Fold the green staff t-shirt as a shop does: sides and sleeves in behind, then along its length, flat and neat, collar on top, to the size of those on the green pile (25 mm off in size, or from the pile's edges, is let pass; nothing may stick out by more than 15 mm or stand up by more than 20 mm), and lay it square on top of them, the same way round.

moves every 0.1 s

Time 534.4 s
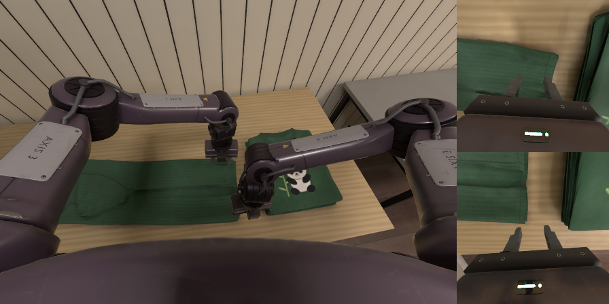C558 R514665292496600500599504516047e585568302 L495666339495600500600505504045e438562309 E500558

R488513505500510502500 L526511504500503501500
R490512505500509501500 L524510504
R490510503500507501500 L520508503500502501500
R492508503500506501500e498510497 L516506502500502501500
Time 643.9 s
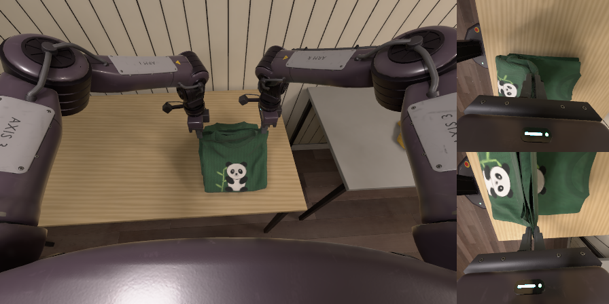C558 R534650366501600495496505600005e566545309 L472652362500600495496505600005e435547309 E500558

R501517515496500500500 L499516515497500500500
R500514514498500499500 L499514512497500500500e540532498
R499511511499500500500 L498512510498499500500e541533495
R499507506499500500500 L499509506499499500500e536526493
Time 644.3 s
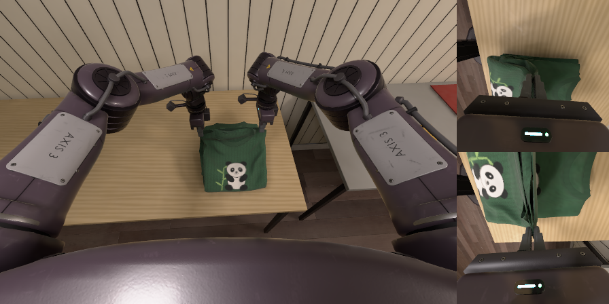C558 R534657372501599490496510599005e550558309 L472659369501599490495510599005e450558309 E500558

R499503502 L500503503e527519494
Le516512497
Le507506499
L498499495499500500500
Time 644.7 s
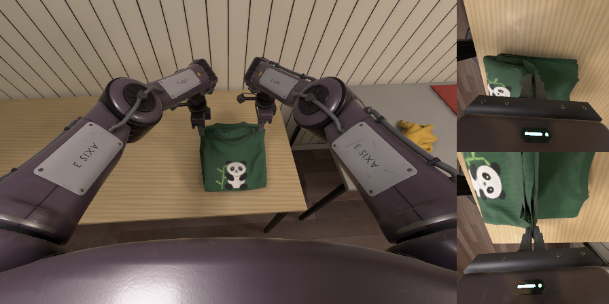C558 R534659374501599490496510599005e544562308 L473660371500599490495510599005e456562308 E500558

R502499495 Le506503499
hold
L498498495
hold
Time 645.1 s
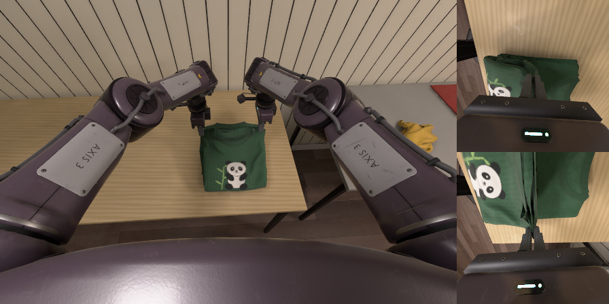C558 R534659374501599490496510599005e544562308 L472661371500599489495511599005e456562307 E500558

hold
hold
R502497493
L499498495
